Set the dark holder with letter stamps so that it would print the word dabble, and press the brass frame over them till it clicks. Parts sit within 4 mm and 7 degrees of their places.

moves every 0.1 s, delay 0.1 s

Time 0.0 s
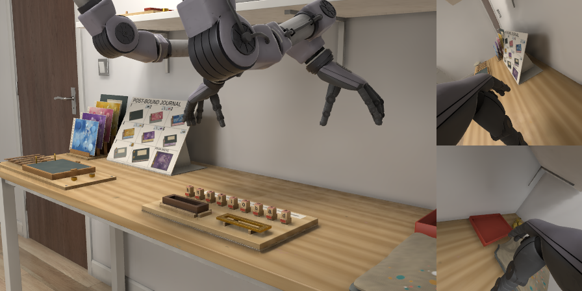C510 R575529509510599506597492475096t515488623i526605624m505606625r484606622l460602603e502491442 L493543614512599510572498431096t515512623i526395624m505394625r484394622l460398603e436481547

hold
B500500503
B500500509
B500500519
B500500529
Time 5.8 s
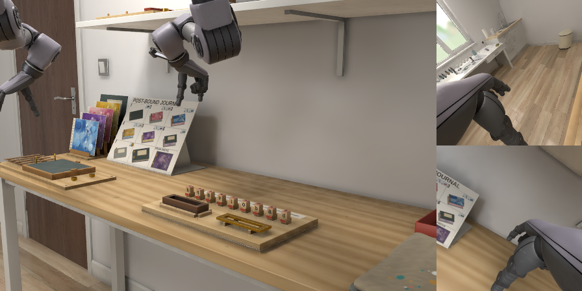C510 R481529613498599514574492567053t515499626i524589626m505544575r489540566l473537560e502485513 L345536604498599516596498526096t515512623i526395624m505394625r484394622l460398603e374474521

R516535461504506504500t500504498i499489500
R516535460503505504500t500506499i499489500
R517535459503505504500t500509500i499489500
R516535459503505505500t500511500i500495500
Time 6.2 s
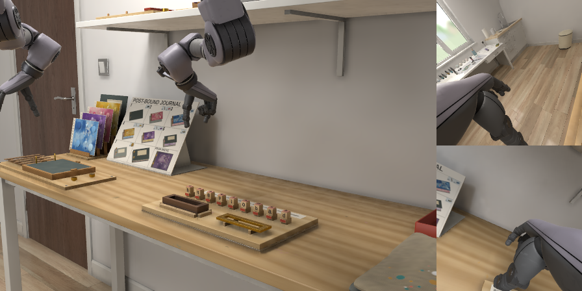C510 R487545596494598520580493560039t515506624i523576626m505544575r489540566l473537560e509483497 L345536604498599516596498526096t515512623i526395624m505394625r484394622l460398603e374474521

R515535460503505505500t500511500i500495500
R515536460503505505500t500509500
R513537461502504505500t500509500
R511540463501503504500t500509498i499488497m500500498r500500499
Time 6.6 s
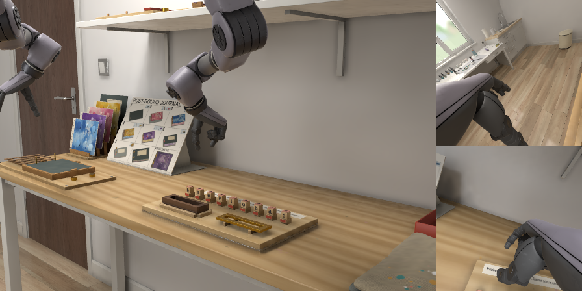C510 R494560579488596525584496554023t515518624i522570626m505544575r489540566l473537560e511480484 L345536604498599516596498526096t515512623i526395624m505394625r484394622l460398603e374474521

R508540468501502504500t500499500i500499500m500500499r500499500
R503538476500501503500t499500500i500502500r500500501
R500534482499500502500t500500501r500500501
R497522491
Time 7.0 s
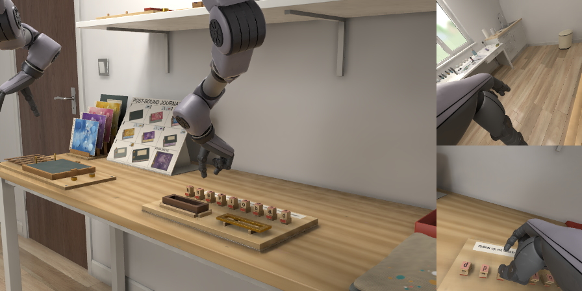C510 R496577566484595526586500552019t515522624i522568625m505544574r489540566l473537560e507481481 L345536604498599516596498526096t515512623i526395624m505394625r484394622l460398603e374474521

R498513495499500501500
hold
R499501500500500500500
hold
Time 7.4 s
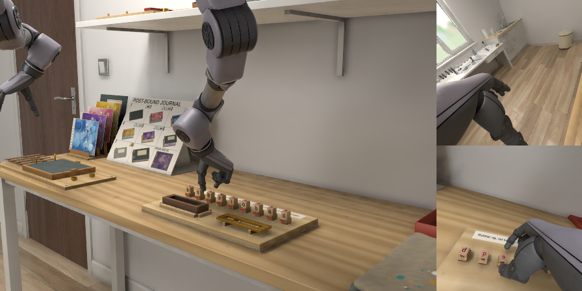C510 R495582564483595525586502552018t515524624i522569625m505544574r489540566l473537560e506482482 L345536604498599516596498526096t515512623i526395624m505394625r484394622l460398603e374474521

hold
R502506502t500504500i500499500
R503512504t500506500i500496500
R502512503
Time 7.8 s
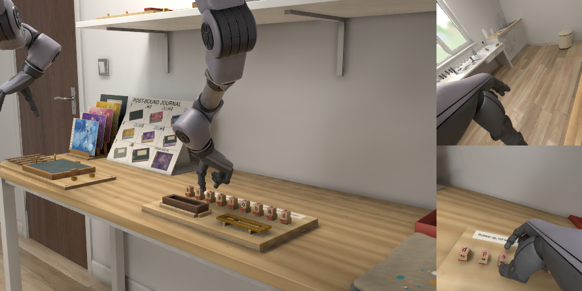C510 R496584565483595526586501552016t515526624i522569625m505544574r489540566l473537560e505483484 L345536604498599516596498526096t515512623i526395624m505394625r484394622l460398603e374474521

R501509501t500505500i500496500
R500506500t500504500i500496500
R500502500t500504500i500496500
Rt500504500i500496500
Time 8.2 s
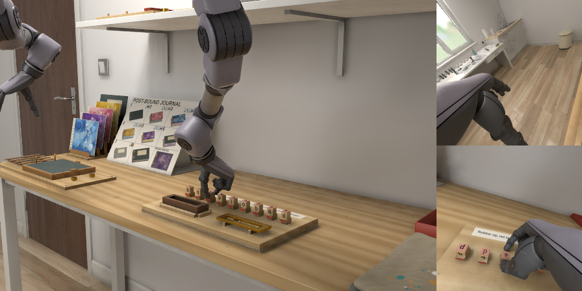C510 R496588566483595526586502552007t515532625i522564625m505544574r489540566l473537560e503484485 L345536604498599516596498526096t515512623i526395624m505394625r484394622l460398603e374474521

Rt500504500i500496500
Rt500501500i500499500
R500499500t500504499i500496499m500500499r500500498l500501499
R500494500m500500497r500500497l500500498
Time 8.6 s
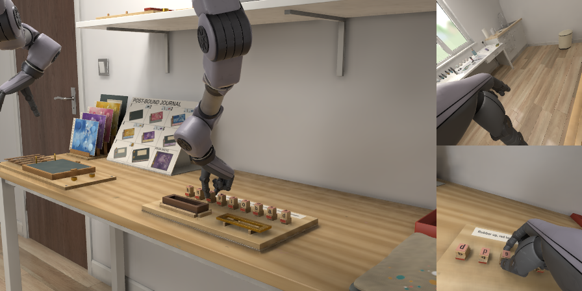C510 R496587566483595525586501552004t515533625i522562626m505544574r489540566l473537560e503484485 L345536604498599516596498526096t515512623i526395624m505394625r484394622l460398603e374474521

R500487500t501506498i500495498l500500497
R498476499m500500497r500500497
R494469497m500500497r500500497l500500498
R480475492l500501498
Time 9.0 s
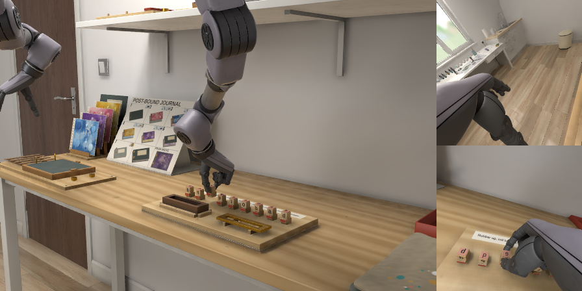C510 R495580565483595525586501552003t515535624i522561625m505544570r489540563l473537557e507481480 L345536604498599516596498526096t515512623i526395624m505394625r484394622l460398603e374474521

R465487486500501500500
R455495483m500500499r500501499
R456500483500501500500
R464505487
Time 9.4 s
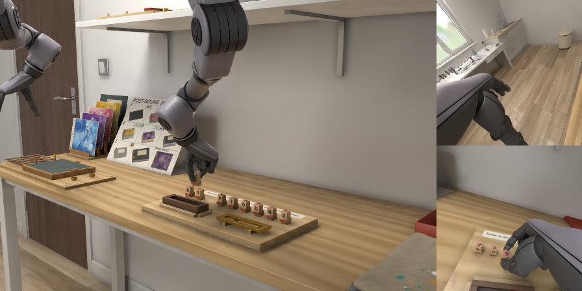C510 R481574559483595525586501551003t515535624i522561625m505544568r489541561l473538555e494482472 L345536604498599516596498526096t515512623i526395624m505394625r484394622l460398603e374474521

R473509490
R486510495
R495510498
hold
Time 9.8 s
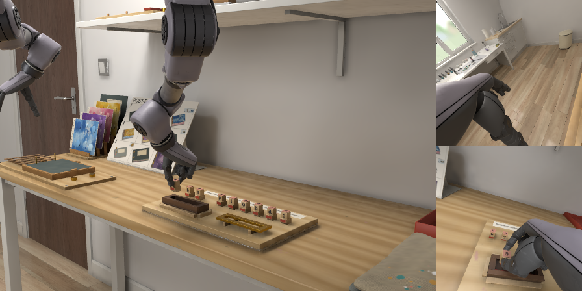C510 R471578556483595526586501550003t515535624i522561625m505544568r488541560l473538555e486483471 L345536604498599516596498526096t515512623i526395624m505394625r484394622l460398603e374474521

R500502500
hold
R500500500
hold
R499502499
R497503499
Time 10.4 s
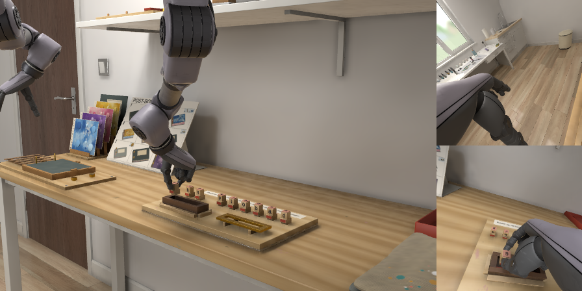C510 R471579556483595526586501551003t515535624i522561625m505544568r488541560l473538555e485483471 L345536604498599516596498526096t515512623i526395624m505394625r484394622l460398603e374474521

R496504500
R497504500
R499505500
R501504501
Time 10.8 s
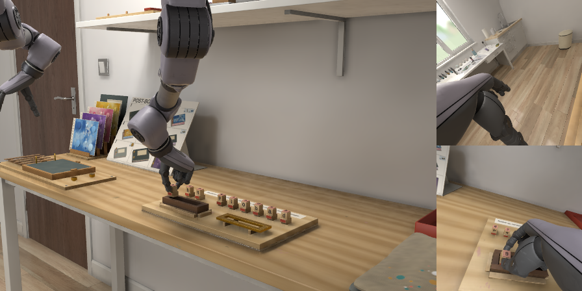C510 R469581556483595526586501551003t515535624i522561625m505544568r488541560l473538555e484484472 L345536604498599516596498526096t515512623i526395624m505394625r484394622l460398603e374474521

R502502502
R502502501
R501504500
R500505501
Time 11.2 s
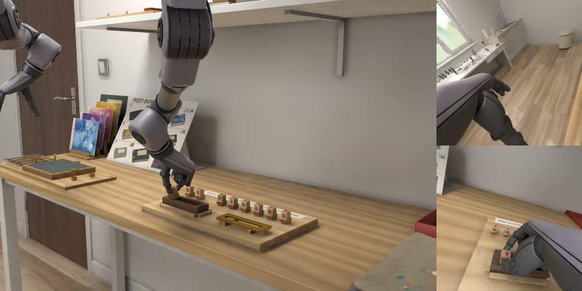C510 R470582556483595526586502551003t515535624i522561625m505544568r488541560l473538555e484484473 L345536604498599516596498526096t515512623i526395624m505394625r484394622l460398603e374474521

R499504501
R499504501
R499503501
R499502501
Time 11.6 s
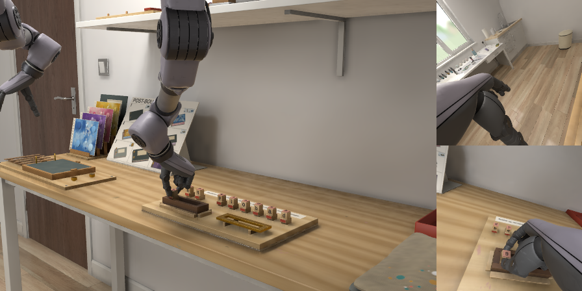C510 R470584556483595526586502551003t515535624i522561625m505544568r488541560l473538555e484485475 L345536604498599516596498526096t515512623i526395624m505394625r484394622l460398603e374474521

hold
hold
hold
Rt501502500i500497500
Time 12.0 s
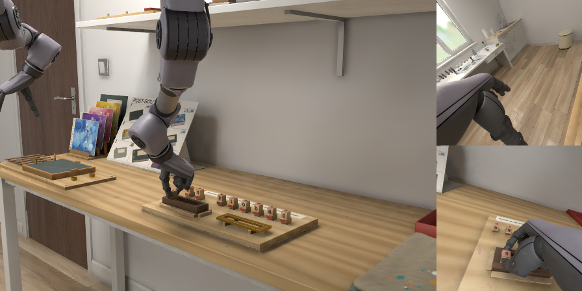C510 R470584557483595526586501551003t515535624i522561625m505544568r488541560l473538555e483485475 L345536604498599516596498526096t515512623i526395624m505394625r484394622l460398603e374474521

Rt500501500i500499500
R500501500t500499500i500501500
hold
Rt500498500i500501500
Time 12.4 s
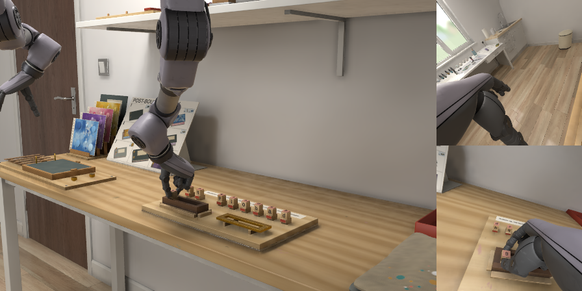C510 R470584557483595526586502551004t515534624i522562626m505544568r488541560l473538555e483485475 L345536604498599516596498526096t515512623i526395624m505394625r484394622l460398603e374474521

Ri500501500
Rt500493500i500505500
R500499500t500488500i501507500m500500503r500499503l500500502
R500493500t500486500m500500505r500499504l500499503
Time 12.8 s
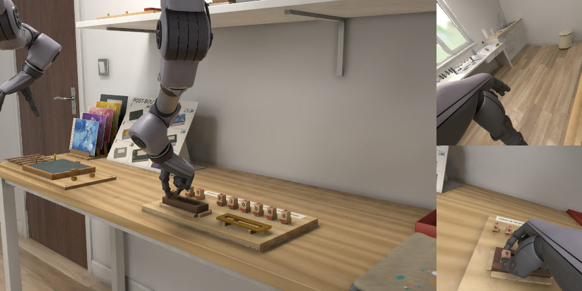C510 R470585557483595525586502551008t515531624i522565625m505544568r488541560l473538555e483485475 L345536604498599516596498526096t515512623i526395624m505394625r484394622l460398603e374474521

R503487499t500492500i500503500r500499504l500499504
R517485497t500499500i500499500m500500503r500500503
R533486495t500502500i500499500m500500502
R546491493t500503500
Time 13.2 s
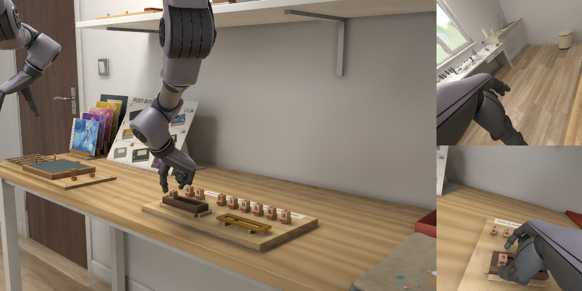C510 R474579556483595525586502550020t515521624i522569626m505544573r489540565l473537559e491482471 L345536604498599516596498526096t515512623i526395624m505394625r484394622l460398603e374474521

R551497492500499500500
R554500492
R553501492
R546503493
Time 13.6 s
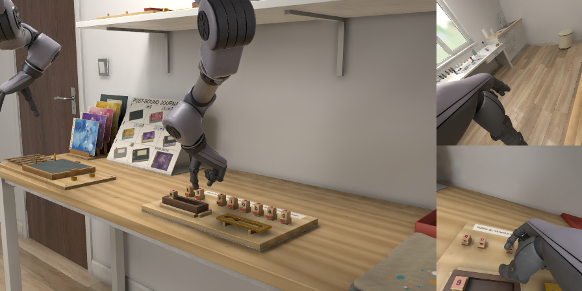C510 R497578552483595525586502551018t515524624i522569626m505544574r489540566l473537559e511476471 L345536604498599516596498526096t515512623i526395624m505394625r484394622l460398603e374474521

R538506494
R524509496
R511510498
R503506499
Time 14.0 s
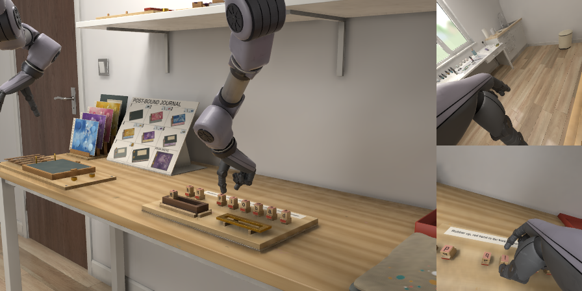C510 R511581550483595525586502551018t515524624i522569626m505544574r489540566l473537559e517474474 L345536604498599516596498526096t515512623i526395624m505394625r484394622l460398603e374474521

R500502500
hold
hold
R501506502t500501500i500499500
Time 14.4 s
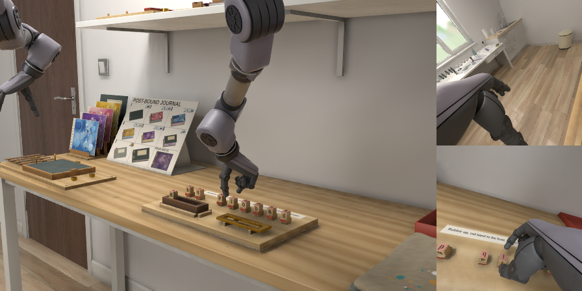C510 R511582550483595525586502551018t515524624i522569626m505544574r489540566l473537559e517475474 L345536604498599516596498526096t515512623i526395624m505394625r484394622l460398603e374474521

R503513503500499499500t500504500i500495500
R502513502
R500510501t500504500i500495500
R500505500t500504500i500495500
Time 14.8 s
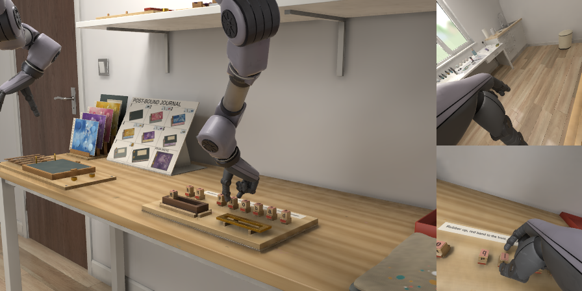C510 R512586551484595525585501552012t515527624i522565626m505544574r489540566l473537559e514477477 L345536604498599516596498526096t515512623i526395624m505394625r484394622l460398603e374474521

Ri500495500
R500500500t500504500i500495500
Rt500504500i500495500
Ri500495500
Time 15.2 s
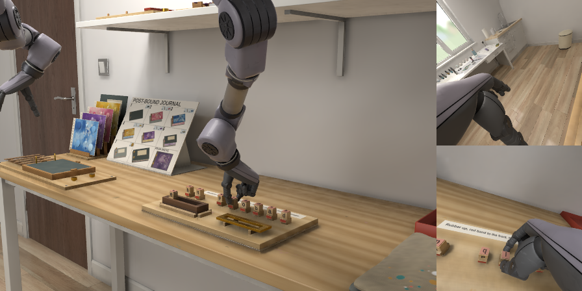C510 R512587550484595525585501552006t515531624i522559626m505544574r489540566l473537559e514477477 L345536604498599516596498526096t515512623i526395624m505394625r484394622l460398603e374474521

R500499500t500502499i500496498
R500495500t501503499i500495498m500500497r500500498l500501498
R500488500t501507499i500493498r500500497l500500498
R499476500t501507499i500494499m500500497l500500497
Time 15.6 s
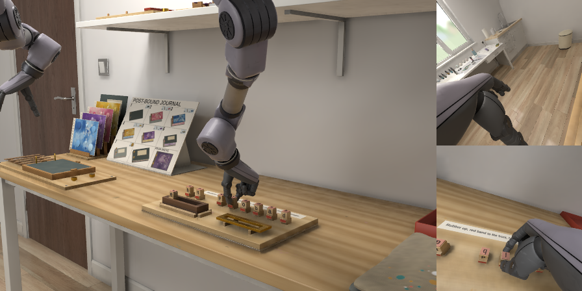C510 R511586551484595525585501552005t515531624i521558625m505544573r489540565l473538558e515476476 L345536604498599516596498526096t515512623i526395624m505394625r484394622l460398603e374474521

R494468500m500500497r500500497l500500498
R478474501
R461486502500501501500
R451495502
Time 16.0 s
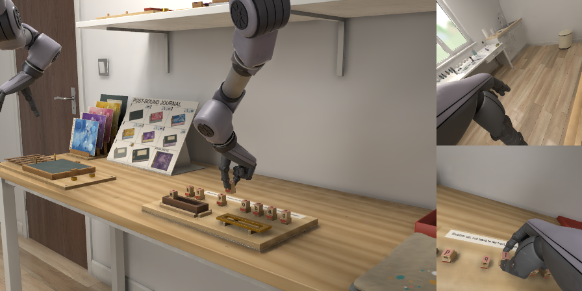C510 R505575551484595525586501552004t515532625i521558626m505544569r489540561l473538556e515474470 L346536604498599516596498526096t515512623i526395624m505394625r484394622l460398603e374474521

R451498503500501500500m500500499r500501499l500501499
R453500503
R454502502
R462505502
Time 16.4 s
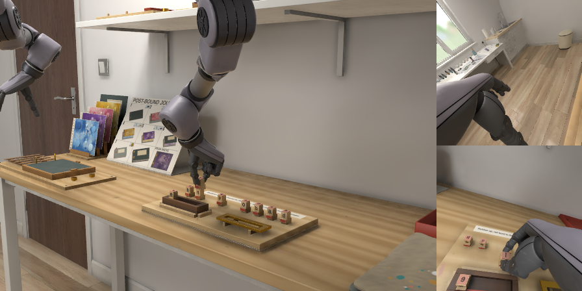C510 R484574552484595525586501551004t515532625i521558626m505544568r488541560l473539555e497480467 L345536604498599516596498526096t515512623i526395624m505394625r484394622l460398603e374474521

R473509501
R485511501
R494510500
R500506500
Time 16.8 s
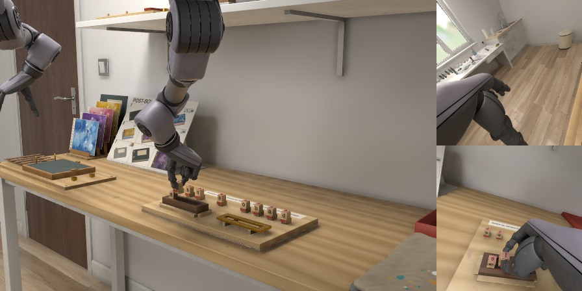C510 R474578553484595525586501551004t515532625i521558626m505544568r488541560l473539555e488482469 L345536604498599516596498526096t515512623i526395624m505394625r484394622l460398603e374474521

hold
hold
hold
R500501500
R499503501
